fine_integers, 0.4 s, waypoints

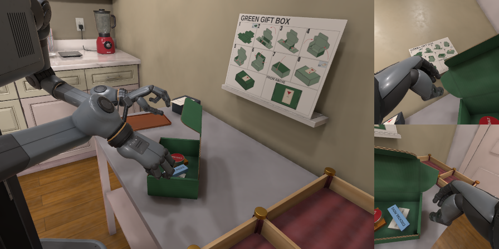R 504 -93 141, 20 36 -91, 88 -48 0, 26, tips 17 26 123, 25 68 124, 6 68 124, -13 40 67. L 489 182 203, 80 -4 -60, -59 -23 -77, 22, tips 17 -27 123, 25 -66 124, 6 -66 125, -13 -40 66. Base. Camera 559 -601 529, 2 89 -45, 100 0 4
50376,-9331,14115,-24730,-14671,-5331,2563,1666,2579,12325,2544,6804,12435,560,6780,12439,-1308,3997,6666,48859,18248,20313,-18782,15189,-9716,2228,1654,-2734,12327,2526,-6606,12411,560,-6618,12474,-1309,-4000,6637,0,0,0

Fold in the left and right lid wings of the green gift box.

55308,-13741,19731,-21336,-14985,-5930,2589,1670,2497,12344,2555,6781,12431,560,6772,12442,-1344,3991,6628,52427,21408,20603,-21895,18699,-8664,2587,1654,-2534,12427,2526,-6806,12511,560,-6818,12474,-1329,-3992,6604,1,1,0
